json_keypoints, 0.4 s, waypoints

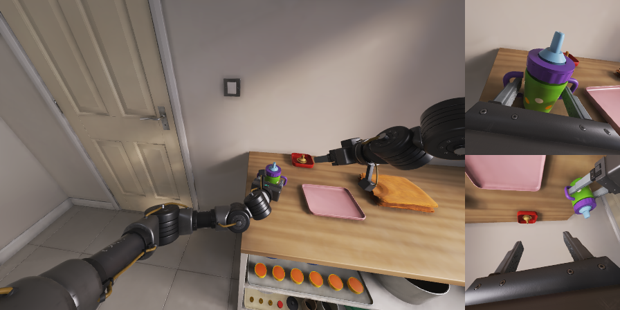R 620 -267 219, 74 20 -64, -30 95 -6, 80. L 677 -97 47, 91 -32 -24, -33 -94 0, 79. Base. Camera 139 11 525, 83 11 -55, 13 -99 0
{"right": {"points": [531.2, -290.8, 296.3, 635.2, -314.4, 222.1, 604.8, -219.6, 216.3]}, "left": {"points": [567.0, -57.7, 76.1, 660.0, -143.3, 46.7, 693.2, -49.9, 46.6]}, "base": [0.0, 0.0, 0.000]}

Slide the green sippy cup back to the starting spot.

{"right": {"points": [531.0, -290.3, 296.7, 634.9, -314.2, 222.3, 604.7, -219.3, 216.6]}, "left": {"points": [519.9, -39.9, 106.5, 610.8, -126.5, 73.0, 645.2, -33.5, 73.0]}}
